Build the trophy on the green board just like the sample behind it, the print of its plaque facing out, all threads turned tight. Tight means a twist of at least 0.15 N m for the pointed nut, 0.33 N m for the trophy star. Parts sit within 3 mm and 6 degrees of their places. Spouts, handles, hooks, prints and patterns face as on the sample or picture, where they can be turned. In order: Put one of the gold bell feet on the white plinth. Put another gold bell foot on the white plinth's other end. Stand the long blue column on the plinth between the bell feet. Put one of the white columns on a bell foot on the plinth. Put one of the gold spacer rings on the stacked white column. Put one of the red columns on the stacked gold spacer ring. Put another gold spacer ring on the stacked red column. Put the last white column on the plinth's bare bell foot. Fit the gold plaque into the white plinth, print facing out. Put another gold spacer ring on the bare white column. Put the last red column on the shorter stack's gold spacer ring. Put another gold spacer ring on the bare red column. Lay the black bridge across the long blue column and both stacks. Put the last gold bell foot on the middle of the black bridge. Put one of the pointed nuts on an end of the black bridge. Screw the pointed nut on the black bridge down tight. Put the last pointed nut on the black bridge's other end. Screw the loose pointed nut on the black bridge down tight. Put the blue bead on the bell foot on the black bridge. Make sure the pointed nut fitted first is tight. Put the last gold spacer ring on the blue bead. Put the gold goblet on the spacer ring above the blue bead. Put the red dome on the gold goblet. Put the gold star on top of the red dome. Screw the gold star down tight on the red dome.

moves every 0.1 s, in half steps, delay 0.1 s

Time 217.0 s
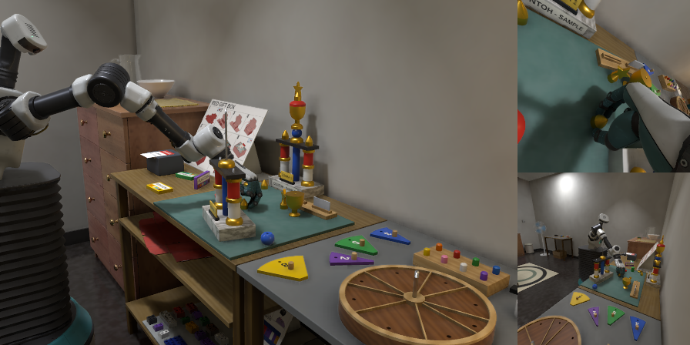C516 R493621582500599485600500500021t515527625i524562626m506566625r490540566l478539559e400530569

Rt500499500i499501500m500496500
Rm500496500
Rm500496500
Rm500496500
Rm500496500
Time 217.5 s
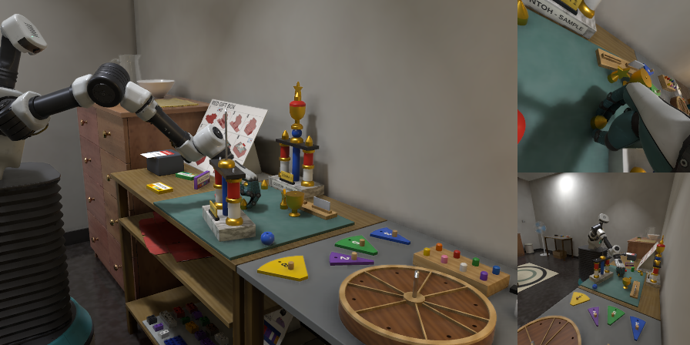C516 R493621582500599485600500500020t515526625i523563626m506560625r490540566l478539559e400530569

Rt500502500i500499500m501500500
Rt501508498i500497499m500499499r500500499
Rt501513497i500495498m500497498r500500497l501500497
Rt501514496i499494498m499494497
R494490500t501512497r500500497
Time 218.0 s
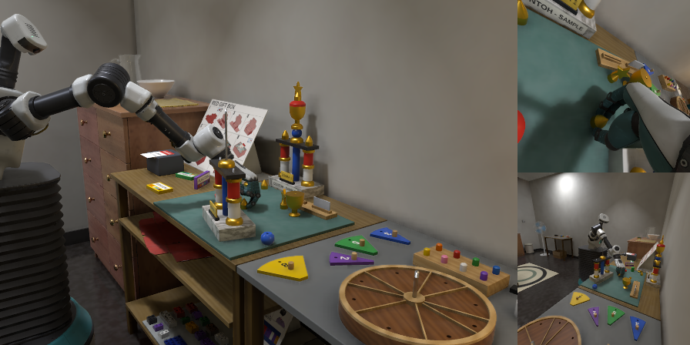C516 R493621582500599485600500500016t515529624i524562625m506559625r490540563l479539557e400530569

R492466500499498499500i499493498r500500497l501501498
R489438498499496499500l501501498
R479410494500492500500r500500497l500500498
R469398490501490501500m500496499r500500497l500500498
R463394487500486500500
